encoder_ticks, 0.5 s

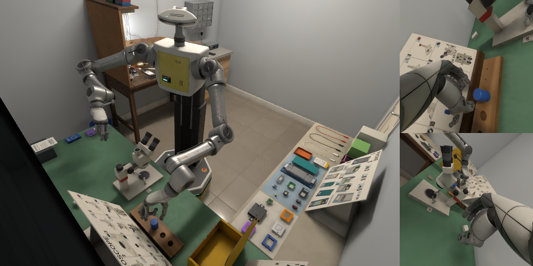R joints 44 62 -60 127 36 -42 22, 604 -139 202, 34 6 -94, 49 84 23, 41, tips 14 22 134, 26 79 135, 7 79 135, -11 44 71. L joints 41 37 -23 71 64 -57 -52, 800 326 98, 33 11 -94, -49 87 -7, 47, tips 13 -19 134, 26 -82 135, 7 -82 135, -11 -43 71. Torso joints 790. Base. Camera 1175 670 956, -72 -31 -62, -45 89 7
2552,2754,1362,3488,2456,1569,2301,41,14,22,134,26,79,135,7,79,135,-11,44,71,2514,2469,1786,2861,2776,1399,1451,47,13,-19,134,26,-82,135,7,-82,135,-11,-43,71,790,0,0,2048

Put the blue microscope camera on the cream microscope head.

2552,2751,1362,3489,2454,1566,2303,41,14,21,134,26,80,135,7,80,135,-11,44,70,2513,2464,1784,2849,2776,1407,1442,47,13,-20,134,26,-82,135,7,-82,135,-11,-44,71,790,0,0,2048
